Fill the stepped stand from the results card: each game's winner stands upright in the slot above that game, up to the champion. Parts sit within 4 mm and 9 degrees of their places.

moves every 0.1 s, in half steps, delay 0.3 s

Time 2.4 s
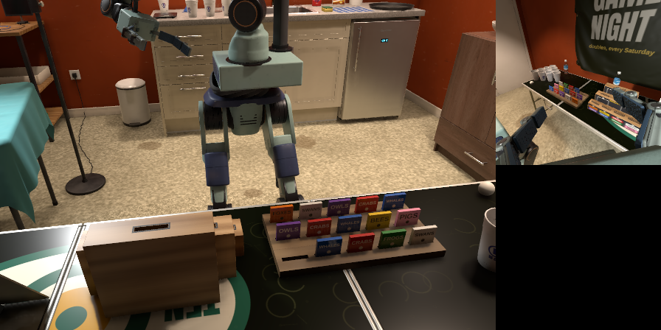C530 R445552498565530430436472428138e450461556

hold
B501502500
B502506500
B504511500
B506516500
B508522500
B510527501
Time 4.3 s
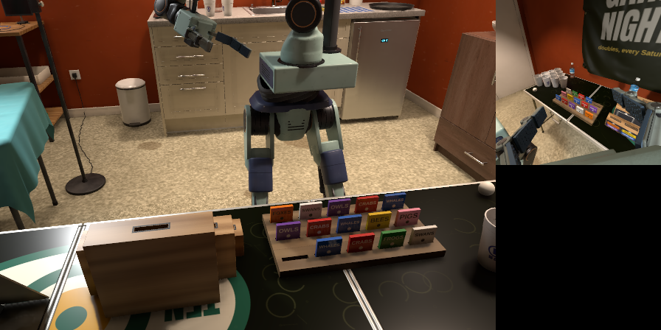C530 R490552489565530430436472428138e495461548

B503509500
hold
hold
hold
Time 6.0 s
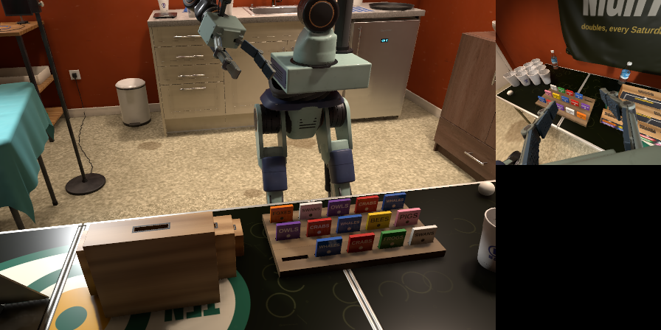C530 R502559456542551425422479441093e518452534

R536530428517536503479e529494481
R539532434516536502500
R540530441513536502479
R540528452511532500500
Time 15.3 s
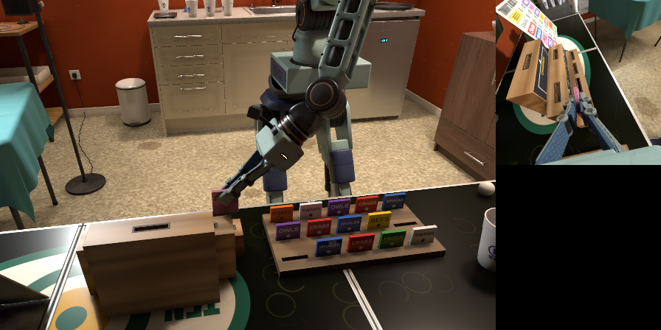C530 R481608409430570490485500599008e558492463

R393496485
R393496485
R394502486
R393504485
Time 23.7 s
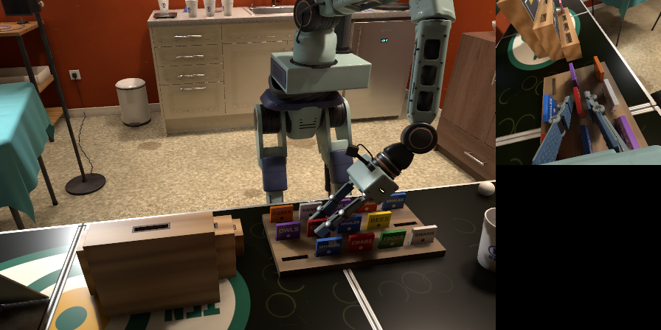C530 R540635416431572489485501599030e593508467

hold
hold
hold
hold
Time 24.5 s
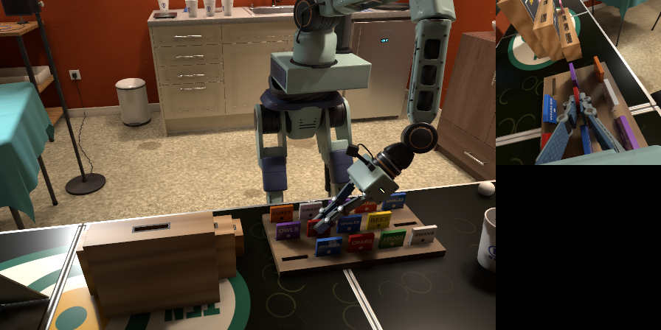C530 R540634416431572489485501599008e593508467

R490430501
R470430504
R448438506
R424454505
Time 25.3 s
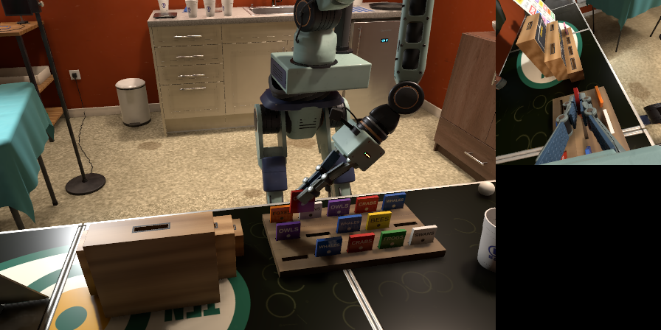C530 R525613417431572489485501599008e583489472

R397498495
R398500493e459512478
R398500490e455514480
R397498486500500500500e446514480
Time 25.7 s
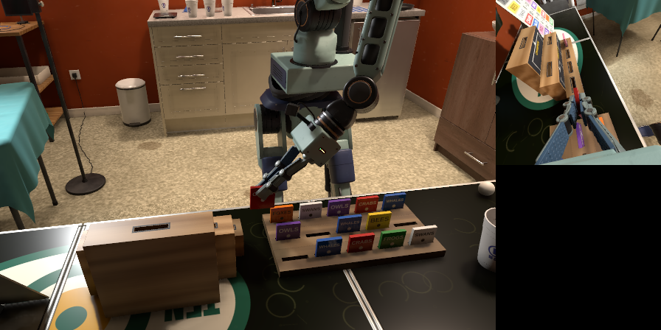C530 R501611417431572489485501599008e573488468

R397498483
R398498482
R398500479
R400502475
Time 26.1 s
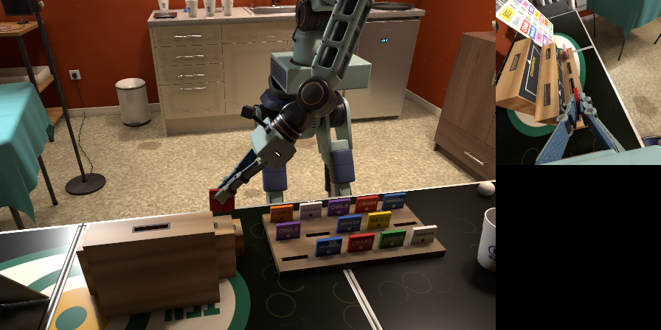C530 R479611414431572490485500599008e561491464

R401504473
R404508471
R413512471
R431520475
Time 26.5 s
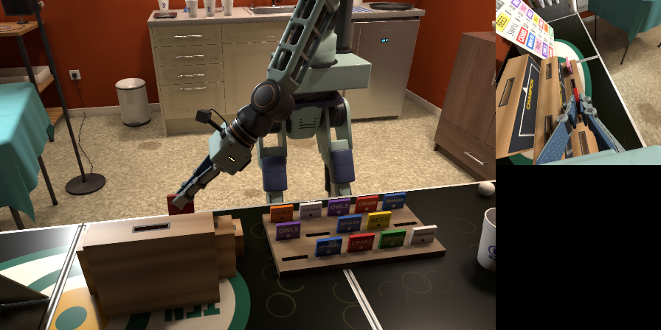C530 R457611409431572490486500599008e544496461

R455526483
R482522490
R497514494
hold
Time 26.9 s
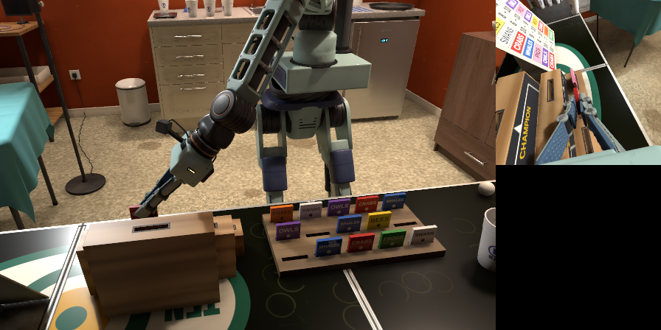C530 R441615404431572490486500599008e530504460

hold
hold
R500500500
R500504500
R500510500500502497500
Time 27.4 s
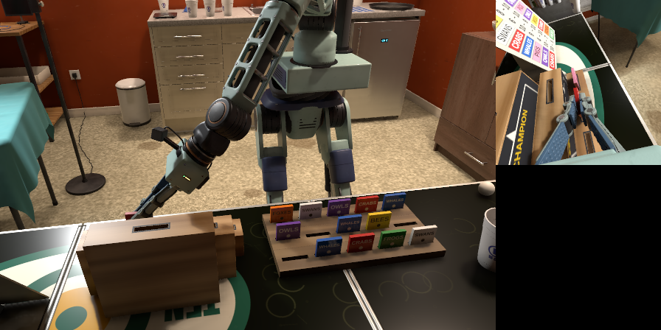C530 R441617404431572489485501599008e530506459

R501512499
R500512500
R500512500
R500512500
R500510500
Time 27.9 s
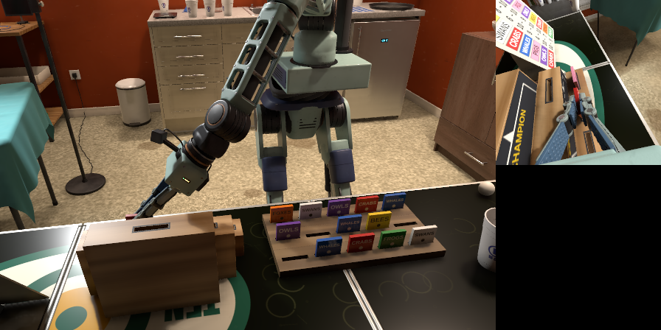C530 R441619404432572490486501599008e529507459

R500510500
R500510500
R500512500
R500512500
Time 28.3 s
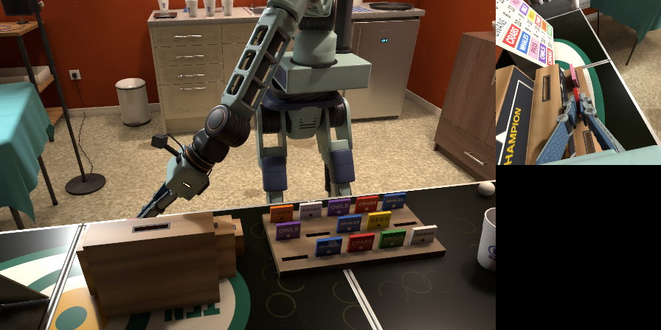C530 R441621404432572490486501599008e529509458

R500510500
R500504500
hold
hold
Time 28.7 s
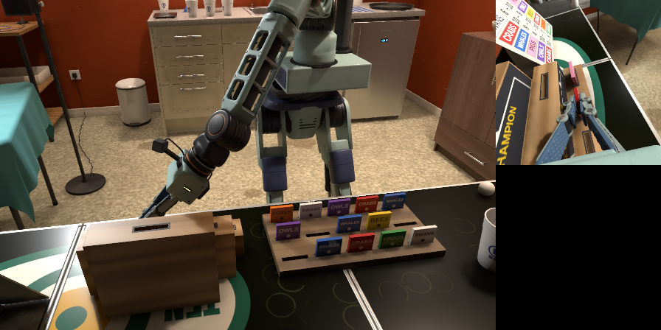C530 R441624403432572490486501599008e529511457

R500502500500500500510
R500502500500500500507
hold
hold
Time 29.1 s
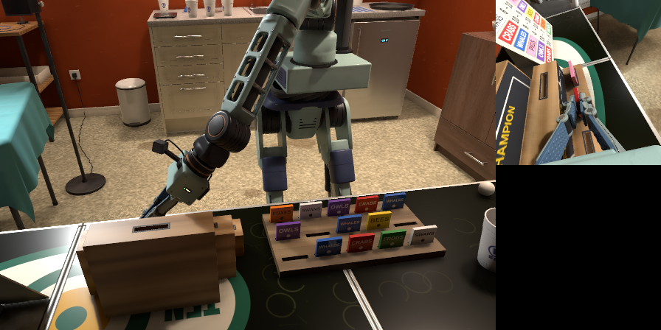C530 R441624404432573490486501599010e529511457

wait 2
R500480500
R501460501
R503438503
R510428502
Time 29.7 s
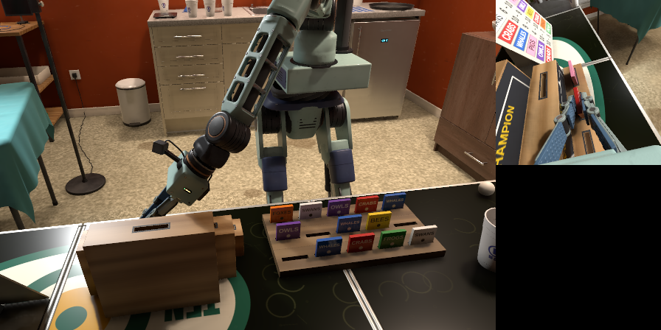C530 R441624404432573490486501599015e529510458

R532432505
R561448508501500501515
R586468511e565458509
R602484512501500499500e575466508
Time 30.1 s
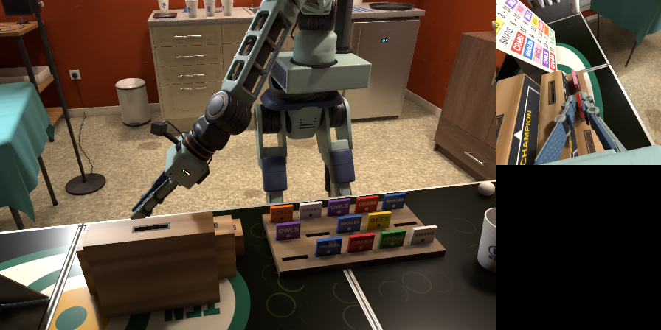C530 R442610404432572489486501599015e531498462

R606498514e576476507
R609508514e572484505
R612514514
R610514515
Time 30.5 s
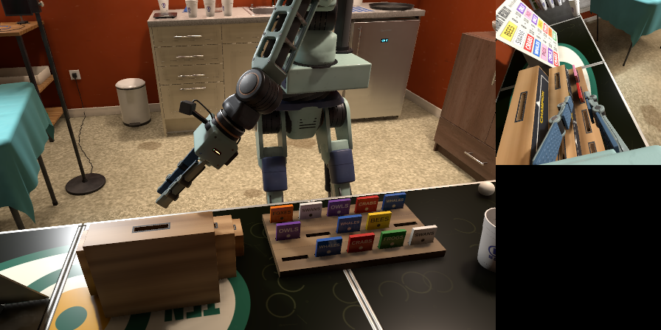C530 R462604406432573489485501599030e546490464

R609514514
R609514514
R606516514
R606516514
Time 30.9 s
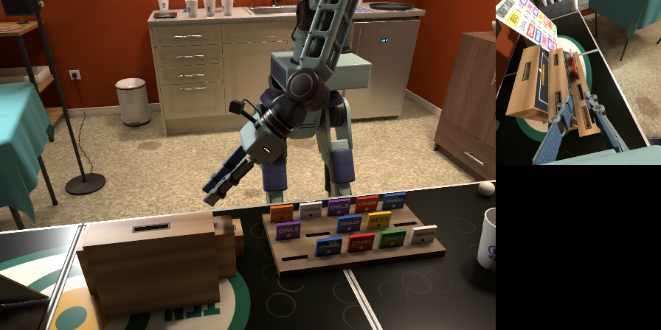C530 R485607410432573489485501599030e562488466

R606514514
R609514514
R607514513500500500500
R610516513
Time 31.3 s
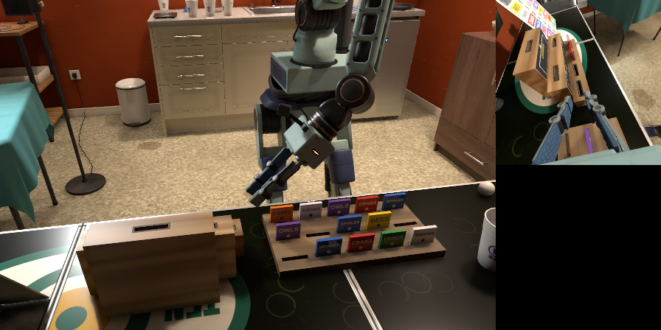C530 R509610413432573489485501599030e574487469

R606514514
R609516514
R607516515
R609516514
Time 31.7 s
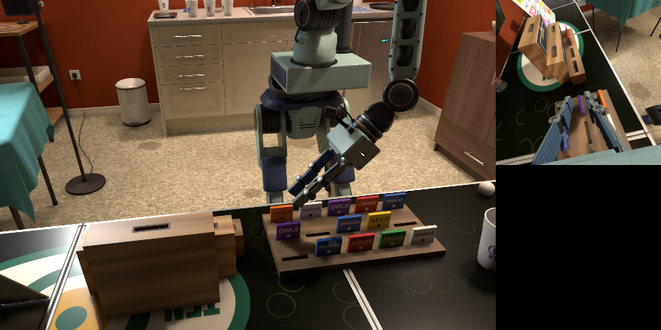C530 R533613416432573489485501599030e584489472

R607516513
R607518513e548526515
R599520512
R585520512
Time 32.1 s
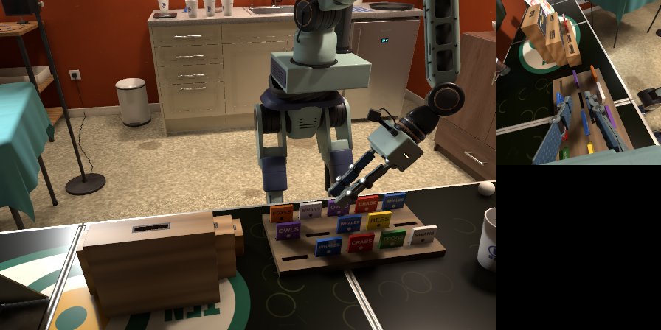C530 R556616419432573489485501599030e594493474

R561520508
R540518503
R516512502
R503504500
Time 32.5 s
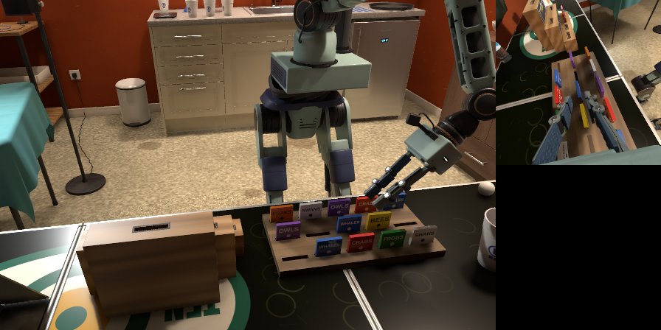C530 R576620422432573490485500599030e602500477

hold
hold
hold
R493518499499500499500
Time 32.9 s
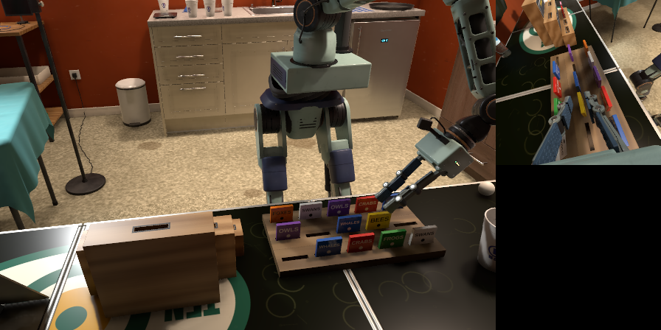C530 R580622422432573490485500599030e603501476

R487540498
R487550498
R493546499
R497534500
R499522501501498499500
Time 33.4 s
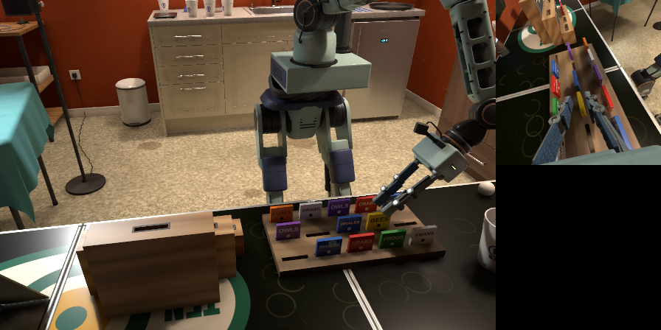C530 R578628422433573489486501599030e604506474

R500510500
hold
hold
R500500500500500500470
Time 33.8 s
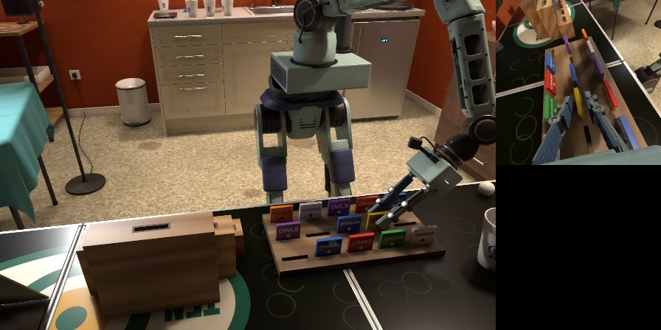C530 R577634422433573489485500599030e604510473

hold
hold
hold
hold
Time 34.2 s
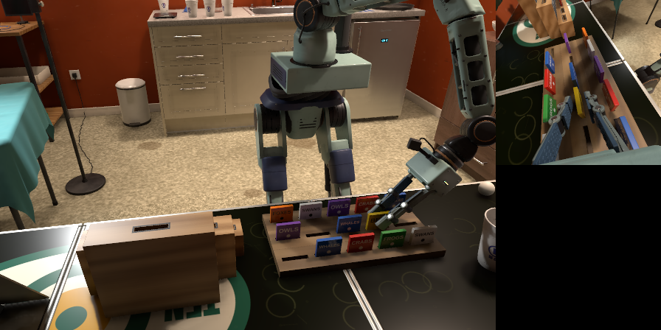C530 R577634422433573489485500599025e604510473

hold
hold
hold
R500480500
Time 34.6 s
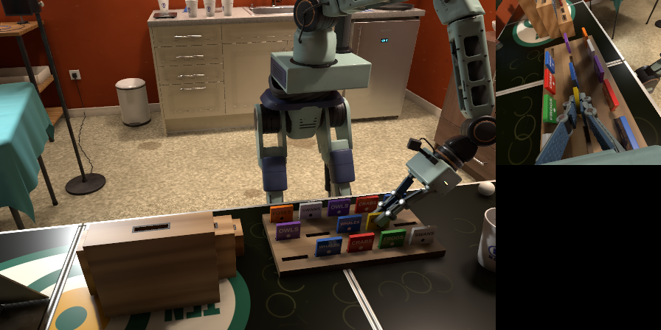C530 R577635422433573489485500599008e604510473

R500460500
R497438500
R490428501
R466428502
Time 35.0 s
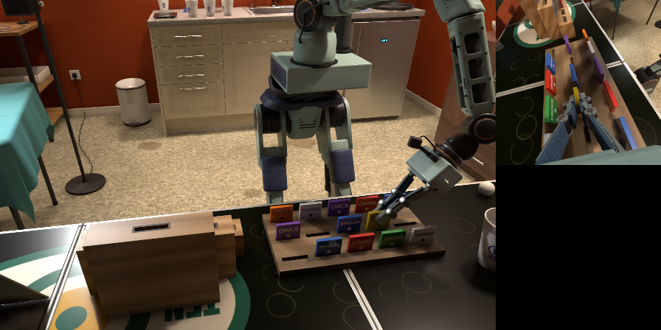C530 R577630422433574489485501599008e603506474

R442438504
R418454505
R404470505
R394484503
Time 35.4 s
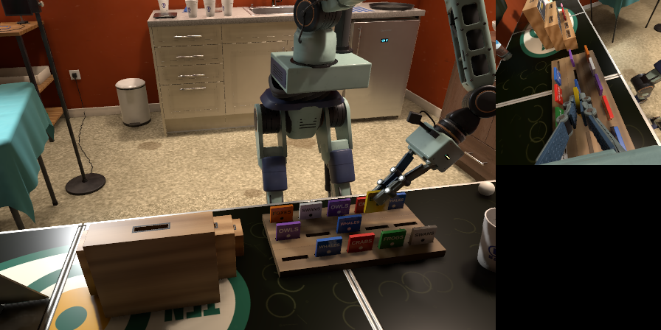C530 R570616422433574489484501599008e598493477

R394492500e468482495
R391496497
R393498496
R393498493
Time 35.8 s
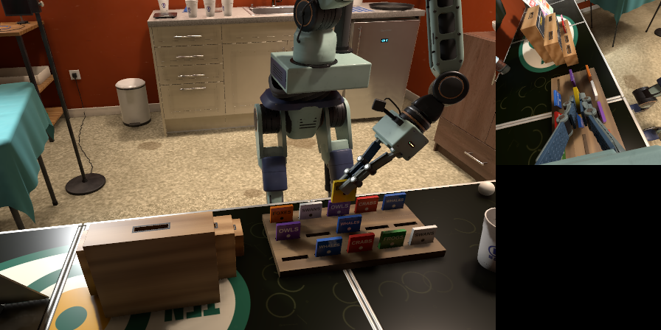C530 R548611422433574489485500599008e589486477

R394498492
R397498489
R394500486
R393500482
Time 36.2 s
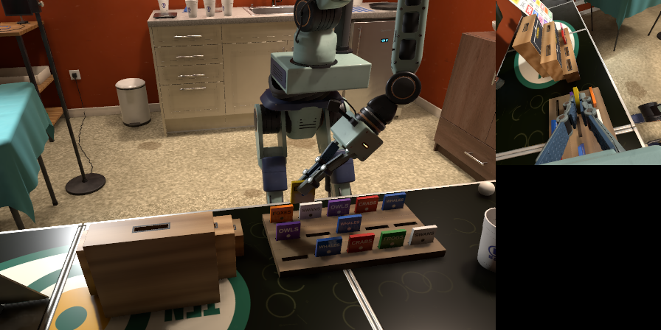C530 R525611421433573489485500599008e581485473

R397500480
R397498480
R397500478
R396500473
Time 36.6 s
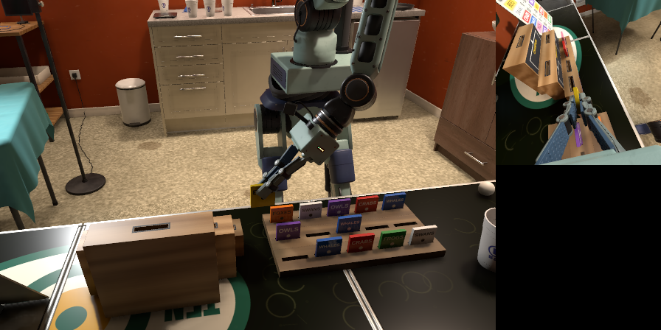C530 R501611417433573490485500599008e570487468

R397502472
R401508471
R407514471
R430522477
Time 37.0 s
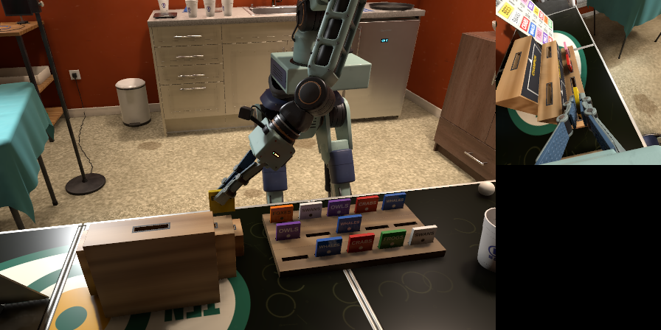C530 R479611412433573490485500599008e556490464

R454526484
R479520490
R494512497
R501504499
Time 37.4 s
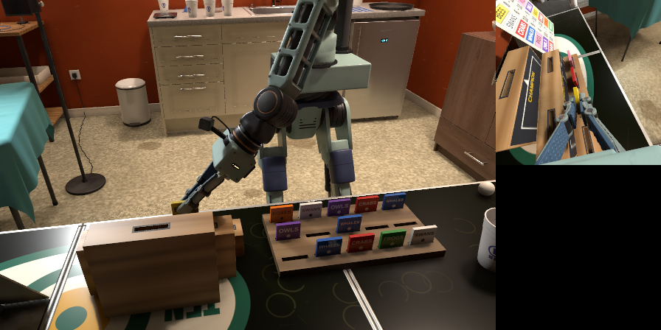C530 R463616407433573490485500599008e544497460

hold
hold
hold
R500502500
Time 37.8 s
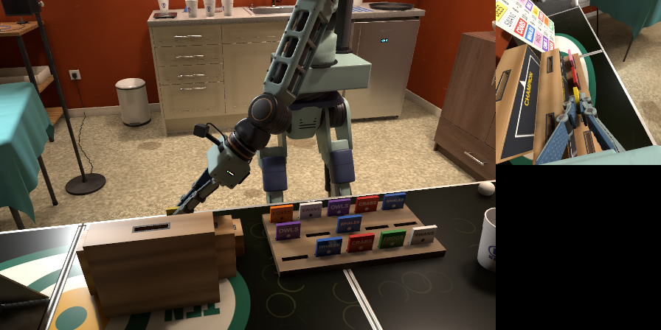C530 R462617407433573489485501599008e544499459

R500508500499500499500
R500512500
R500510500
R501510499
R500512500
R500512500
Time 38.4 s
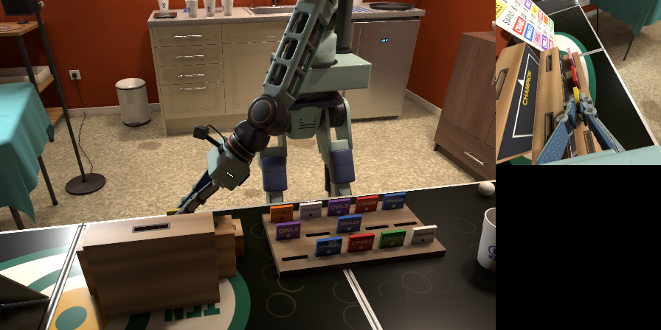C530 R462619407433574489485501599008e544500459

R501512501
R501512501
R500512500
R500510500
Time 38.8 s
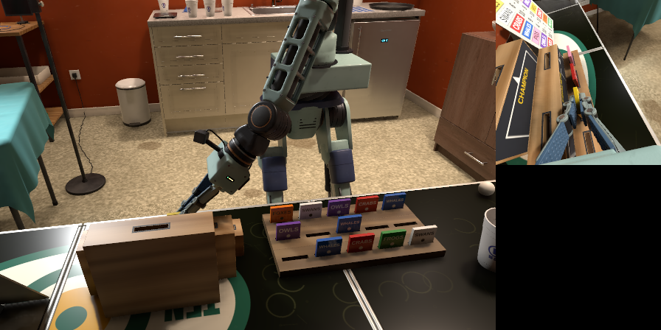C530 R462621407433573489485501599008e544502458

R500510500
R500510500
hold
R500502500
